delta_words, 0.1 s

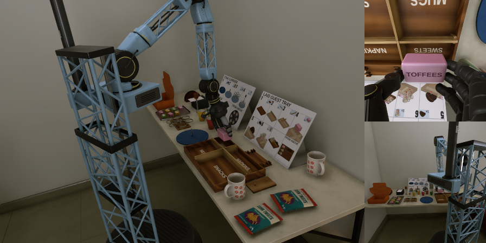R 160 697 1404, 26 96 4, -26 3 97, 84, tips 0 -57 176, 30 50 178, 0 51 178, -30 36 177. Base. Camera 822, -5 40 91, 99 12 0

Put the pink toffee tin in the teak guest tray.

R left 4 down 4 away 4 ccw 1 close 15t500520498i500485498m500485499r500499499
